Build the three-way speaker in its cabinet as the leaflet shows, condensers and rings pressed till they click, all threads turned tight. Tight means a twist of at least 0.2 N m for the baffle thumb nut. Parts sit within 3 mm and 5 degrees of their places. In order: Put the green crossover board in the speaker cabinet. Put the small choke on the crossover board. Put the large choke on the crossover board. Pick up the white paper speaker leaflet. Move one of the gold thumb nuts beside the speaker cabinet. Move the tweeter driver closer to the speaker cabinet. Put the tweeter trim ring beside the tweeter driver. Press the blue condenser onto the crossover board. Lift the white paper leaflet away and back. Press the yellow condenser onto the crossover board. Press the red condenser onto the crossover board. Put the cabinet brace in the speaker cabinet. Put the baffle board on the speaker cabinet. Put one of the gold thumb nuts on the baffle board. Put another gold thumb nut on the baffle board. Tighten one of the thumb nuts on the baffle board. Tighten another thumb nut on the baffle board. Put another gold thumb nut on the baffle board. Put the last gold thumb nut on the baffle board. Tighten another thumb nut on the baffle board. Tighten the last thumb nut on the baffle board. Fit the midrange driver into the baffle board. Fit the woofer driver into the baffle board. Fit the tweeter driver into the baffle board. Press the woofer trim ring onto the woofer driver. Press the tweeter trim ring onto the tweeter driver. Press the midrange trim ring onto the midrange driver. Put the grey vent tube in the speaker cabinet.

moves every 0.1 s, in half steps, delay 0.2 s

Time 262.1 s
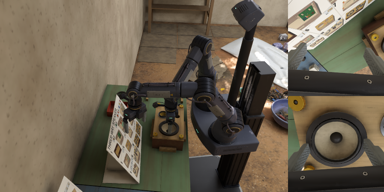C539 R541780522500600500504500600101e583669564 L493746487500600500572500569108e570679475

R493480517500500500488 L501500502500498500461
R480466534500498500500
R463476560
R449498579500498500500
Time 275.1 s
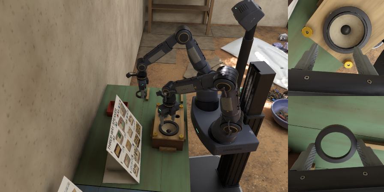C539 R505778597500600500487500599076e566670602 L536765510500600500584500554066e594666476

R565474416 L491488442498486501500
R561486413499498498500 L496494476
R558492410498496499500
R554496409 L501498502500500500500
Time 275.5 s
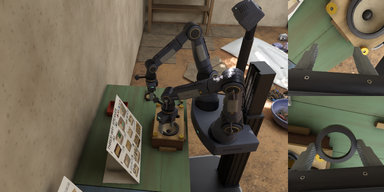C539 R519773579500600500485500599076e577665599 L534762497500600500578500563066e598665472

R554500409500498500500
R554506409500498500500
R546516423498496499500
R533532447 L502500501
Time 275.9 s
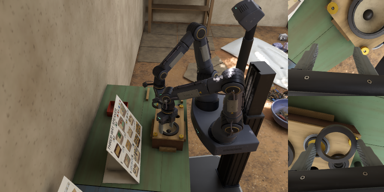C539 R530773559500600500483500599076e580664592 L534762497500600500578500563066e598665472

R518532472
R507516489
hold
hold
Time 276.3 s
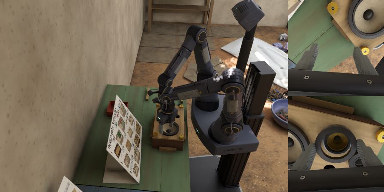C539 R535778551500600500482500598076e579665586 L534763497500600500578500563066e597665472

hold
L502498501
R501500502 L501498502
R503500505
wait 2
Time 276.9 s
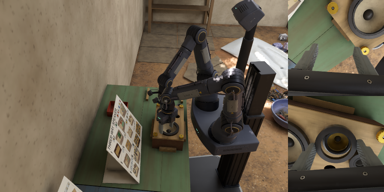C539 R535779552500600499481501598076e579665587 L534762498500600500578500563066e597665472

hold
R501502502503500490500
R503506503505498483500
R501508502505500481500
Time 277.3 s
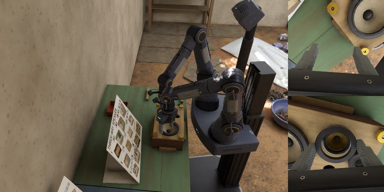C539 R535779552501600500481500598076e578665586 L534762498500600500578500563066e597665472

R502510501502500484500
R502510501500500492500
R503508503
R506504502
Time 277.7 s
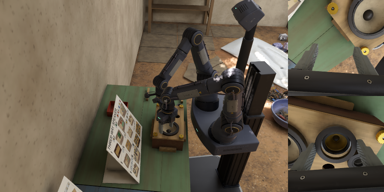C539 R535781552514599503481500598076e572668584 L534762498500600500578500563066e597665472

R510502503
R508500502500500508500
R506502502498500514500
R504504501497500518500
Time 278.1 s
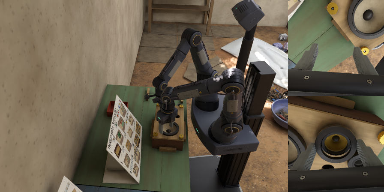C539 R536782553513599502481500598076e573667584 L534762498500600500578500563066e597665472

R502506501498500516500
R500504500497500510500
R496502501
Re502502492
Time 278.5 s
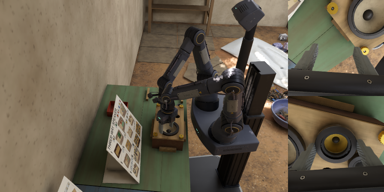C539 R536783552501600501481499598076e577666584 L534762498500600500578500563066e597665472

hold
hold
hold
R502506501
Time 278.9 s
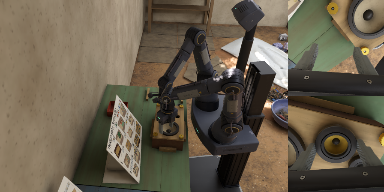C539 R535783552500600500481500598076e577666583 L534762498500600500578500563066e598666472

R502512501
R502516501
R502522501
hold
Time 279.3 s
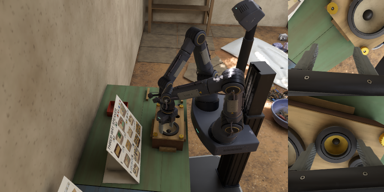C539 R535784552500600500481500598076e577666583 L534762498500600500578500563066e597665472

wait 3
R501512502
R501506502
R501500502
R502494501
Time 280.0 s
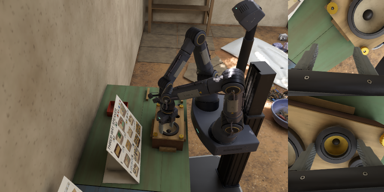C539 R535784552500600500481500598076e577666583 L534763498500600500578500563066e597666472

hold
hold
hold
hold
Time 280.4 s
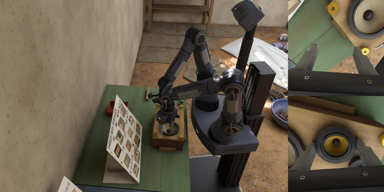C539 R535784552500600500481500598076e577666583 L534762498500600500578500563066e598666472

R502494501500500500510
R502494501500500500509
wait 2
R508488508500502500500
R517468521501506498500
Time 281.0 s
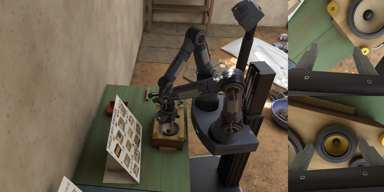C539 R535783552500600500481500598086e577666583 L534762498500600500578500563066e598665472

R534462541501512496500
R555472563502518494500
R566484576500522492500
R571490582500524492500
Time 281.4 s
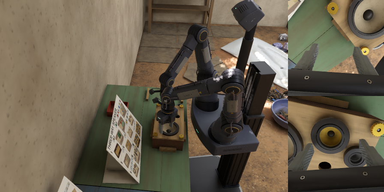C539 R540777558502600500487500599086e585662593 L534762498500600500578500563066e598666472

R571492580500524492500
R571494580500524492500
R569504579500524492500
R566518576501524490500
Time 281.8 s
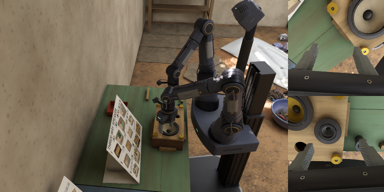C539 R555775576508600499505501600085e597662612 L534762498500600500578500563066e597666472

R554534560500520492500
R529550531499514496500
R510546509
R504524501502502499500
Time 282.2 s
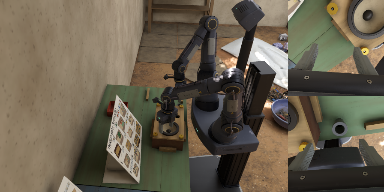C539 R567781590513599496521501598085e601663619 L534762498500600500578500563066e597666472

hold
R502498501
hold
R500512500500500500469
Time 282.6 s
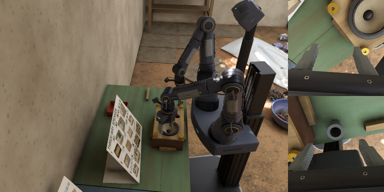C539 R568785590514599497523500597085e597662615 L534762498500600500578500563066e597666472

R500536500
R500550500
R501552498
R502540499
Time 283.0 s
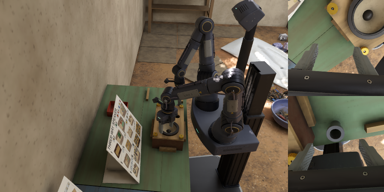C539 R568791590514599497523500597075e588662607 L534762498500600500578500563066e597666472

R502528501
R502514501
R502506501
hold
